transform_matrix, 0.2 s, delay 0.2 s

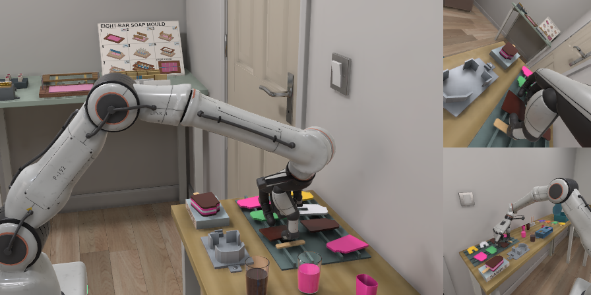R 654 53 893, 9 3 -100, -16 99 2, 32, tips 22 30 160, 22 104 161, 9 62 105, -14 57 94, -30 56 85. Base. Camera 247 -1126 1538, 21 92 -33, 98 -22 0
matrix: -0.984 -0.155 0.092 0.654 -0.153 0.988 0.034 0.053 -0.096 0.019 -0.995 0.893; gripper: 0.032; thumb: 0.022 0.030 0.160; index: 0.022 0.104 0.161; middle: 0.009 0.062 0.105; ring: -0.014 0.057 0.094; little: -0.030 0.056 0.085
base: 0.000 0.000 0.000

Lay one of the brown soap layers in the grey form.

matrix: -0.984 -0.155 0.093 0.653 -0.152 0.988 0.034 0.053 -0.097 0.019 -0.995 0.888; gripper: 0.026; thumb: 0.023 0.033 0.156; index: 0.024 0.099 0.157; little: -0.030 0.055 0.085
